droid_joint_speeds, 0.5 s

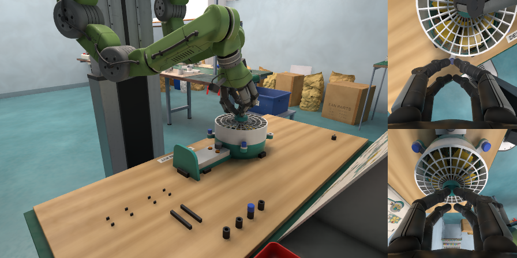R joints -28 -8 42 81 157 127 -11, 427 93 141, 0 42 -91, -100 -1 0, 3, tips 19 -10 146, 18 9 146, -18 10 146, -18 -10 146. L joints 0 -49 48 108 150 115 -159, 346 163 91, 22 -15 -96, -53 -85 1, 5, tips 19 9 147, 18 -12 147, -18 -7 147, -18 8 147. Torso joints 772. Base. Camera 853 -475 351, -70 61 -37, 67 75 -2

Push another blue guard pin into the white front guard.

[0.00, 0.00, 0.00, 0.00, 0.00, 0.00, 0.00, 0.95, 0.000, 0.000, 0.000, 0.000, 0.002, 0.001, 0.000, 0.000, 0.000, 0.000, 0.000, 0.000, 0.00, 0.02, -0.05, -0.02, 0.04, -0.07, 0.03, 1.00, -0.001, -0.015, -0.005, 0.000, 0.018, -0.006, 0.000, 0.016, -0.007, 0.000, -0.017, -0.007, 0.000, 0.000, 0.000, 0.000]
